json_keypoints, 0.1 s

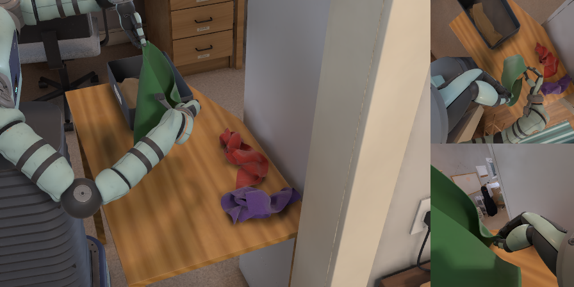R 525 -82 997, -30 83 -47, 94 34 0, 0, tips 13 34 104, 17 45 104, 4 42 105. L 440 -69 1197, 33 -77 -55, 25 -49 84, 0, tips 12 -34 105, 18 -39 105, 6 -39 105. Base. Camera 367 -1332 1877, 16 76 -63, 98 -20 0
{"right": {"points": [561.0, -182.1, 1053.2, 515.5, -85.7, 997.1, 534.3, -78.9, 997.2], "thumb": [13.1, 34.0, 103.8], "index": [16.6, 44.8, 104.3], "middle": [4.4, 42.2, 105.1]}, "left": {"points": [399.4, 23.0, 1263.0, 442.1, -73.8, 1205.4, 437.1, -64.0, 1188.7], "thumb": [11.6, -33.8, 104.9], "index": [18.5, -39.5, 104.7], "middle": [5.7, -39.1, 105.5]}, "base": [0.0, 0.0, 0.000]}

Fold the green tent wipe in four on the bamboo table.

{"right": {"points": [561.0, -182.0, 1053.2, 515.4, -85.7, 997.1, 534.4, -78.8, 997.1], "thumb": [14.9, 52.3, 95.4], "index": [16.5, 34.8, 100.0], "middle": [4.3, 35.5, 101.2]}, "left": {"points": [399.2, 22.8, 1263.2, 441.8, -74.0, 1205.7, 436.8, -64.2, 1189.0], "thumb": [14.8, -56.9, 94.6], "index": [15.4, -25.2, 97.5], "middle": [3.9, -31.9, 101.7]}}
